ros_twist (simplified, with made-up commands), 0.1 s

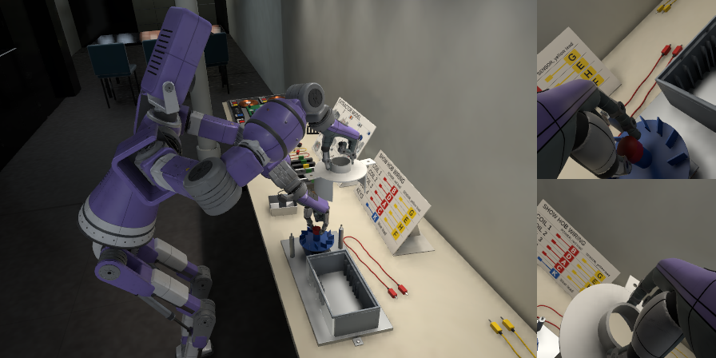R 542 -314 412, 1 0 -100, 99 16 1, 33, tips 15 14 124, 15 80 125, 7 45 63, -10 43 56. L 517 -192 111, 0 0 -100, -95 30 0, 5, tips 3 -32 124, 27 -60 126, 7 -45 70, -10 -42 62. Base. Camera 209 -1162 883, 14 86 -49, 98 -20 -6

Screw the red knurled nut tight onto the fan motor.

right_twist: {linear: {x: 0.000, y: 0.000, z: 0.000}, angular: {x: 0.00, y: 0.00, z: 0.00}}
right_gripper: {position: 0.018}
right_thumb: {thumb_x: 0.000, thumb_y: 0.000, thumb_z: 0.000}
right_index: {index_x: 0.000, index_y: 0.000, index_z: 0.000}
right_middle: {middle_x: 0.000, middle_y: 0.000, middle_z: 0.000}
right_ring: {ring_x: 0.000, ring_y: 0.000, ring_z: 0.000}
left_twist: {linear: {x: 0.000, y: 0.000, z: 0.000}, angular: {x: 0.00, y: 0.00, z: 0.00}}
left_gripper: {position: 0.000}
left_thumb: {thumb_x: -0.090, thumb_y: 0.141, thumb_z: 0.031}
left_index: {index_x: 0.066, index_y: -0.141, index_z: 0.049}
left_middle: {middle_x: 0.000, middle_y: 0.000, middle_z: 0.000}
left_ring: {ring_x: 0.000, ring_y: 0.000, ring_z: 0.000}
cmd_vel: {linear: {x: 0.000, y: 0.000}, angular: {z: 0.00}}
